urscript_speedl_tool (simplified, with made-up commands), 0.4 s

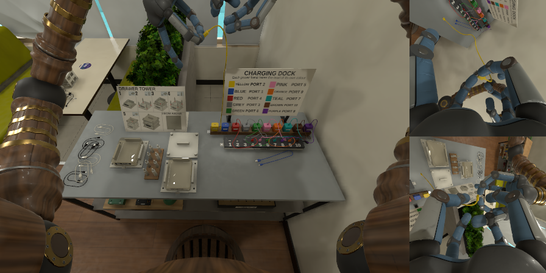R 50 158 510, -71 71 0, -50 -50 71, 56, tips 0 -38 179, 38 0 179, 0 38 179, -38 0 179. L -6 214 510, 72 69 0, 0 0 100, 9, tips 0 14 163, 115 0 177, 0 -14 163, -116 0 177. Base. Head 0 54. Camera 887, 0 81 58, 100 0 0

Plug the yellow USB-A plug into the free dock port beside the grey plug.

right: speedl(in_tool([0.000, -0.001, 0.002, 0.00, 0.00, 0.00]), a=5)
right: rq_move(181)
right: set_thumb([0.000, 0.000, 0.000])
right: set_index([0.000, 0.000, 0.000])
right: set_middle([0.000, 0.000, 0.000])
right: set_ring([0.000, 0.000, 0.000])
left: speedl(in_tool([-0.001, 0.000, 0.001, 0.00, 0.00, 0.00]), a=5)
left: rq_move(255)
left: set_thumb([0.000, 0.000, 0.000])
left: set_index([0.000, 0.000, 0.000])
left: set_middle([0.000, 0.000, 0.000])
left: set_ring([0.000, 0.000, 0.000])
set_base([0.000, 0.000, 0.000])
set_head([0.00, 0.00])
